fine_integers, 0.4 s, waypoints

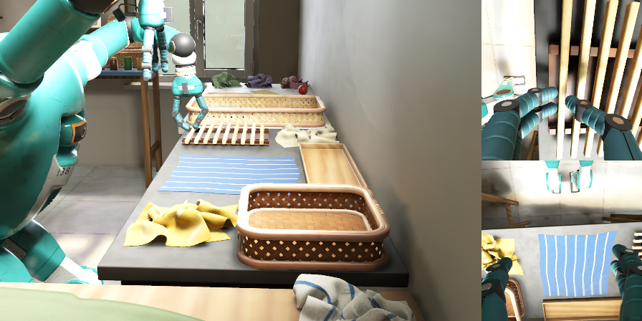R 367 -63 251, 0 0 -100, 0 100 0, 126, tips 0 -75 146, 12 74 147, -12 74 147. L 394 326 43, 9 0 -100, 100 -1 9, 9, tips 0 13 144, 12 -13 145, -12 -13 145. Base. Camera 609 -1269 391, -4 96 -27, 100 4 0
36662,-6255,25136,24,31415,14,12610,0,-7488,14559,1152,7361,14675,-1151,7362,14675,39406,32624,4300,21883,21690,1011,891,0,1280,14382,1152,-1321,14534,-1151,-1321,14534,0,0,0

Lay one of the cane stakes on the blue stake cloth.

36680,-6252,25131,25,31415,13,12610,0,-7487,14559,1151,7360,14675,-1151,7360,14675,39410,32671,3259,21829,21658,958,1564,0,1691,14529,1152,-1537,14632,-1152,-1537,14632,1,8,0
